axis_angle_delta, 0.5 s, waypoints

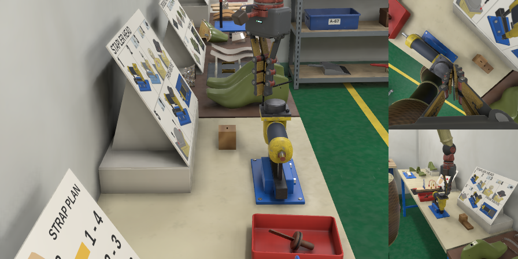R 516 63 991, 1 0 -100, 69 -72 1, 3. Base. Camera 583 1171 1355, 8 -92 -39, -100 -7 -3

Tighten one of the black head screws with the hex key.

position: 0.0 0.1 0.5; rotation: 0.02 0.03 -1.00 6.5; gripper: 0.0
base: 0.0 0.0 0.0
